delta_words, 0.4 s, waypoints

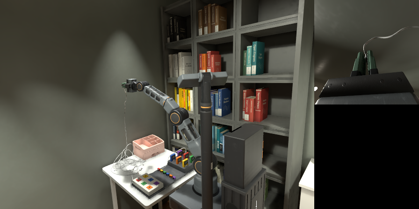R -253 85 1363, -79 -5 62, -4 100 3, 10. Base. Camera 762, -1 18 98, 100 6 0

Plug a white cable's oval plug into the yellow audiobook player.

R right 14 up 73 near 11 tipaway 11 tipleft 14 close 10 B500500500
